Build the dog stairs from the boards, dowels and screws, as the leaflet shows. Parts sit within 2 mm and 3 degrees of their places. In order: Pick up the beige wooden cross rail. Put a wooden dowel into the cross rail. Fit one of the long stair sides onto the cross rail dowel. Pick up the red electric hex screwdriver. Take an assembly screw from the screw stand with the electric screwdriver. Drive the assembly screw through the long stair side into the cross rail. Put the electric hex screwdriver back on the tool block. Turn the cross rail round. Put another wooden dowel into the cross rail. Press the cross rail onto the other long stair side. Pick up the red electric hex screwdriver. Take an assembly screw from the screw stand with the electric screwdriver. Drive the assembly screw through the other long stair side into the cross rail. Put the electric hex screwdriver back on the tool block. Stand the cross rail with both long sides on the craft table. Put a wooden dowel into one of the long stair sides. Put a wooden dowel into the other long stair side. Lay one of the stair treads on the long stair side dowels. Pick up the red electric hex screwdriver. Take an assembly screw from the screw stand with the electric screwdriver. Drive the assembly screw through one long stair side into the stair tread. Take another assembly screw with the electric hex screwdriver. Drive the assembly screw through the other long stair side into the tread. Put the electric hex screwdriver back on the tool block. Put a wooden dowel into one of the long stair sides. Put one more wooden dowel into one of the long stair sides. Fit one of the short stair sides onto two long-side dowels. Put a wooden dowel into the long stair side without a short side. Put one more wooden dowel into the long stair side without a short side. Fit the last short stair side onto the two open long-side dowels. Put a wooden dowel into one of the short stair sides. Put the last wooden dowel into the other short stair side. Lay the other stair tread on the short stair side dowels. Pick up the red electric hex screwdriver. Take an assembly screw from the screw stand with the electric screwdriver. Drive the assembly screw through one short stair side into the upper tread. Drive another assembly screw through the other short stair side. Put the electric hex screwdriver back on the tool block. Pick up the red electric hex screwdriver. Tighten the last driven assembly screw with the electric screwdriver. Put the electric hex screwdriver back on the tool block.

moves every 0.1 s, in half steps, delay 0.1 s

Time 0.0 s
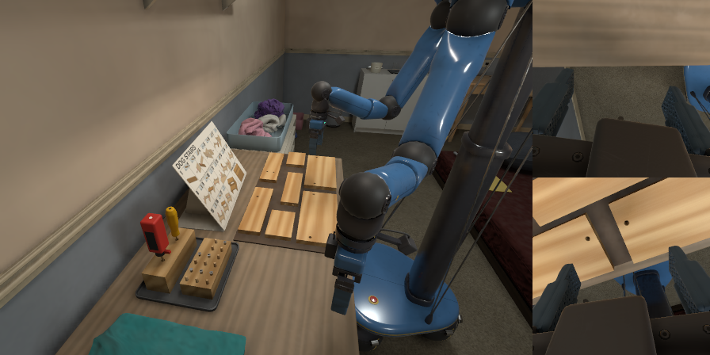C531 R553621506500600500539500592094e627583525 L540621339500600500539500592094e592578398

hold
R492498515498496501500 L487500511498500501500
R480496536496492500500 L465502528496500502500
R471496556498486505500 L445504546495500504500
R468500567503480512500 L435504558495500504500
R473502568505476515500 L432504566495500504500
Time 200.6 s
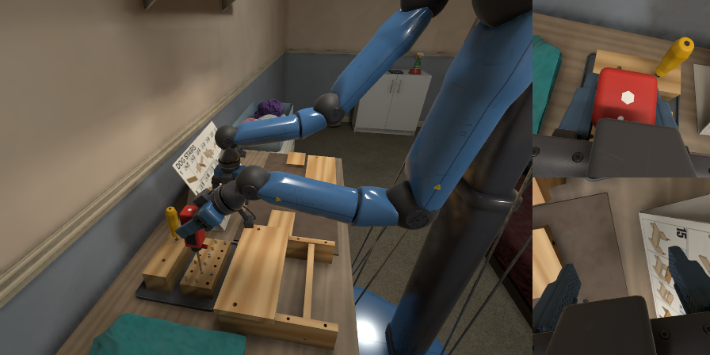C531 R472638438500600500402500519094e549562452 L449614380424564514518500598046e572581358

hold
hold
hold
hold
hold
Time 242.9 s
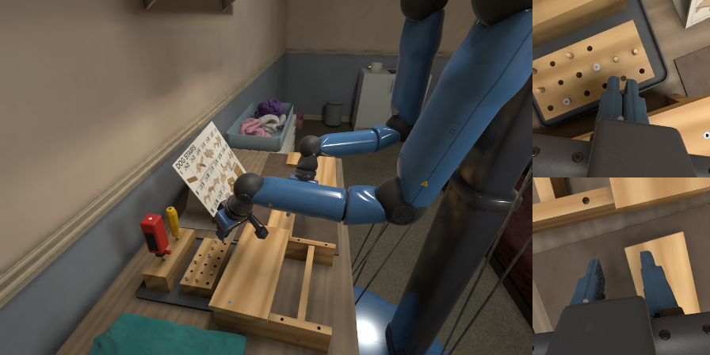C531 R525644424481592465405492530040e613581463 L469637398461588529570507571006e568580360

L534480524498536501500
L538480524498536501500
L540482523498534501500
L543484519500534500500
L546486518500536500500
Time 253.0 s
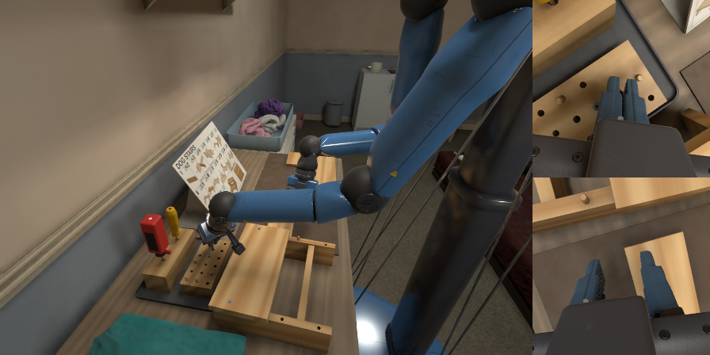C531 R525644424481592465405492530040e613581463 L459646403471587540582501557006e553576362

L552444506501520506500
L577444508500528509500
L591452505499532507500
L599462503498534505500
L603472502497534504500
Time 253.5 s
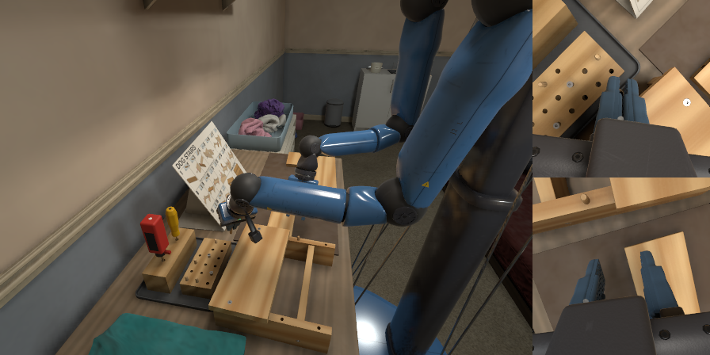C531 R525644424481592465405492530040e613581463 L477634404475585546592507538006e568580359

L606480500496534502500
L608488499496536500500
L609494496497536499500
L611500496498536496500
L608504495497536495500
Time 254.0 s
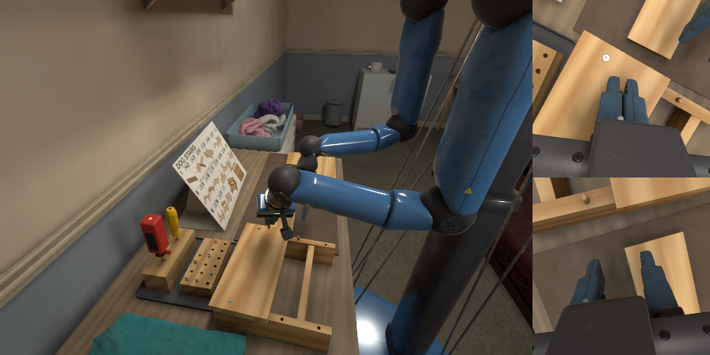C531 R525644424481592465405492530040e613581463 L509629403491587549600509503006e592581353

L606508494497536495500
L601510494497536495500
L596510492499536494500
L590510493498536492500
L581514494501536493500
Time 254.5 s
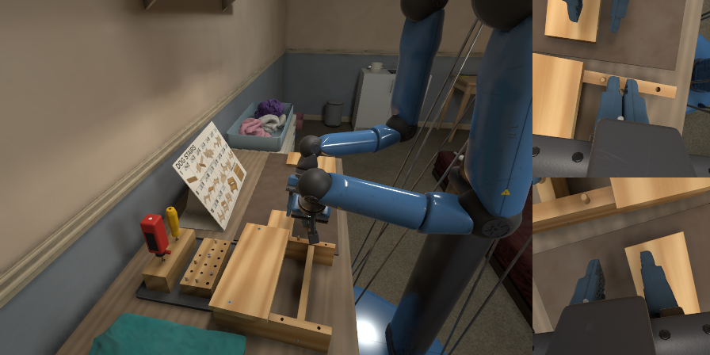C531 R525644424481592465405492530040e613581463 L534631401509588547596504473006e603579349

L570520493502532495500
L547530495500520496500
L521538499501510497500
L506526499
L502508499
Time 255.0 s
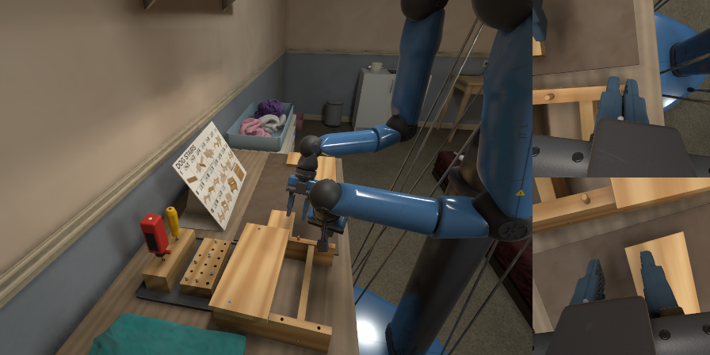C531 R525644424481592465405492530040e613581463 L547639400522587545589501454006e608577346

hold
L500500500
L500502500
L497512499499500498500
L495520498500500496500
L496518500
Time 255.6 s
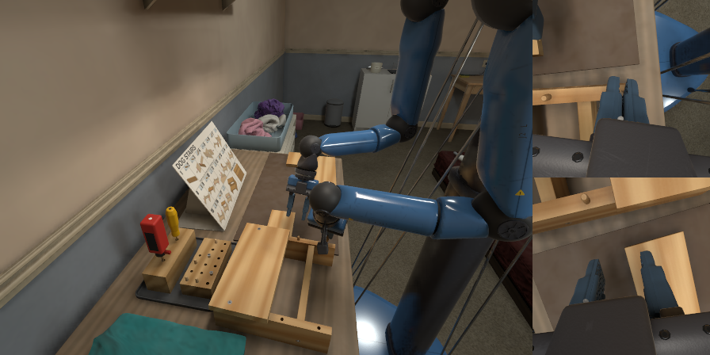C531 R525644424481592465405492530040e613581463 L547641400523587544589500454006e607578347

L498514501
L500512500
L502510499
hold
hold
